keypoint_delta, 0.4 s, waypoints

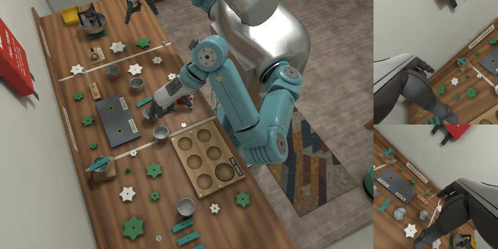R -169 653 826, 0 100 0, -90 0 -43, 72, tips 15 -12 123, 16 105 124, 6 44 74. L -47 621 388, 0 100 0, 90 0 43, 72, tips 15 12 123, 16 -106 124, 6 -44 75. Base. Camera 1017, 0 87 49, 100 0 0

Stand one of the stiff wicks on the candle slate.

R483513502493500491512500500t500509501i500491501m500500500 L500500501496499497504499501t500500500i500500500m500501501 B500500500
